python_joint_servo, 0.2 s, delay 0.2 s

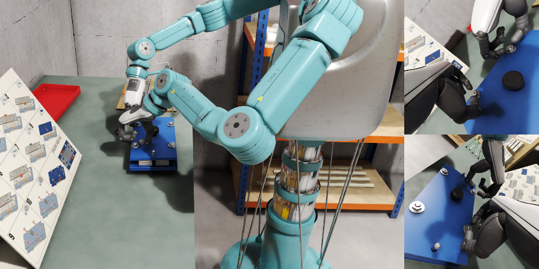R joints 71 5 -89 52 100 -47 -50, 518 50 61, 0 -1 -100, 10 100 -1, 8, tips 18 30 106, 18 63 108, 6 44 74. L joints 38 37 -55 106 18 -72 54, 490 174 62, 0 0 -100, -100 4 0, 8, tips 17 -31 107, 18 -64 108, 7 -44 74. Torso joints 375. Base. Camera 233 1105 635, 7 -87 -49, -99 -11 5
right.servo_j([1.246, 0.084, -1.556, 0.902, 1.747, -0.829, -0.865])
right.gripper.move(0.008)
right.move_thumb(0.018, 0.030, 0.106)
right.move_index(0.018, 0.063, 0.108)
right.move_middle(0.006, 0.044, 0.074)
left.servo_j([0.655, 0.646, -0.959, 1.856, 0.316, -1.260, 0.941])
left.gripper.move(0.008)
left.move_thumb(0.017, -0.031, 0.107)
left.move_index(0.018, -0.064, 0.108)
left.move_middle(0.007, -0.044, 0.074)
torso.move(0.375)
base.move(0.000, 0.000, 0.000)

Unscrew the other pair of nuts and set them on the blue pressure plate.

right.servo_j([1.267, 0.193, -1.664, 1.240, 1.127, -0.669, 0.217])
right.move_index(0.018, 0.064, 0.108)
right.move_middle(0.006, 0.044, 0.073)
left.servo_j([0.764, 0.768, -1.041, 1.772, 0.737, -0.930, 0.371])
left.move_index(0.017, -0.064, 0.108)
left.move_middle(0.007, -0.044, 0.073)
